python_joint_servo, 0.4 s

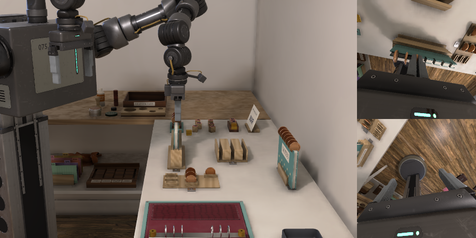R joints 135 28 -90 131 -77 44 -162, 351 -161 343, 0 0 -100, 0 -100 0, 110. L joints 118 33 -121 126 -64 10 -150, 436 238 141, 0 0 -100, 53 -85 0, 3. Torso joints 689. Camera 1223 -1036 570, -50 82 -28, 85 52 0
right.servo_j([2.359, 0.488, -1.572, 2.282, -1.351, 0.762, -2.828])
right.gripper.move(0.110)
left.servo_j([2.066, 0.582, -2.120, 2.198, -1.124, 0.182, -2.616])
left.gripper.move(0.003)
torso.move(0.689)

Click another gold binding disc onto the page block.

right.servo_j([2.361, 0.489, -1.570, 2.283, -1.351, 0.765, -2.827])
left.servo_j([2.076, 0.582, -2.113, 2.206, -1.129, 0.193, -2.607])
left.gripper.move(0.000)
